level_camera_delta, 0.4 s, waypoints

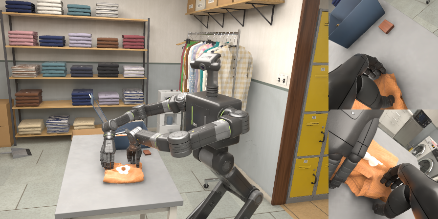R -264 694 1377, 3 99 -11, 11 -11 -99, 48, tips 15 15 125, 21 78 125, 4 78 125, -13 79 122, -28 81 109. L -126 693 1399, 3 99 -10, 20 -10 -98, 56, tips 15 -11 124, 21 -82 125, 4 -82 125, -12 -83 122, -27 -85 109. Base. Camera 713, 1 26 97, 100 -4 0

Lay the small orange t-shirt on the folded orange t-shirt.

R500504500500500500499t500499500i500501500m501500500r500500500l501500500 L500504500t500499501i500500500m500500500r500500500l500500500 B500500500
